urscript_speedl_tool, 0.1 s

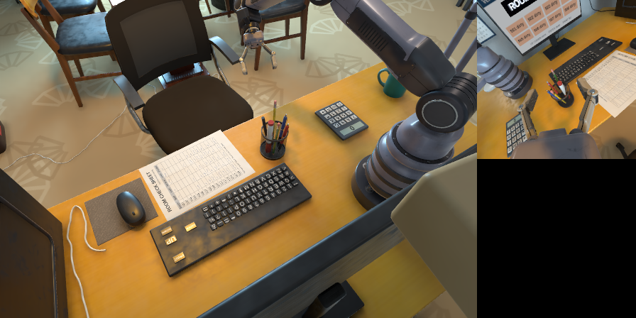R 50 528 699, 17 42 -89, -98 12 -13, 70. Camera 781, -1 80 59, 100 1 0

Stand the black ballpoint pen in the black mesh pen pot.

halt
